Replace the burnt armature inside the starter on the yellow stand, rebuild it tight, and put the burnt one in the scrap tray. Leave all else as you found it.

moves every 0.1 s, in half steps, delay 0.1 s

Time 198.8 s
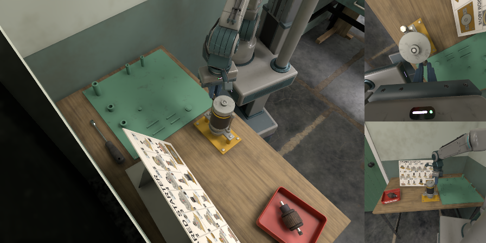C559 R528684386500600500401500484009e560592462

R498500500500458500505
R494500499500410500500
R493500497500390500500
R495500497500386500500
R495500495500386500500
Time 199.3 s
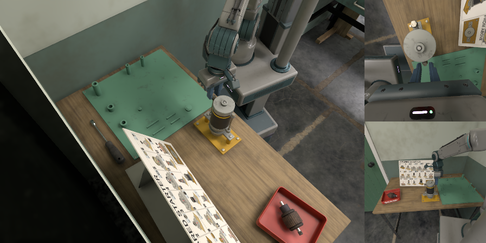C559 R528684386500600500418500442019e559592461

R497500494500400500500
R498500500500482500486
R503500504500568500500
R503500506500608500500
R505500505500614500500
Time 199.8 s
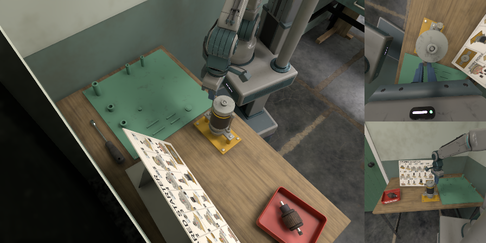C559 R527684385500600500445500416009e559592461

R507500505500612500500
R507500503500602500500
R504500501500564500500
R502500502500518500510
R498500500500460500506
